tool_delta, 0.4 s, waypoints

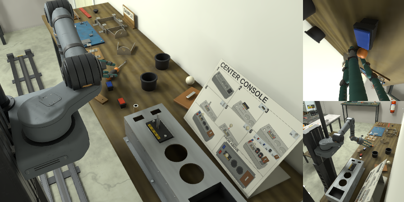R -213 793 1162, 42 56 72, -28 83 -48, 50. Base. Camera 831, 0 65 76, 100 1 0

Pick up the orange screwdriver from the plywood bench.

R500508506500500500484 B500500500
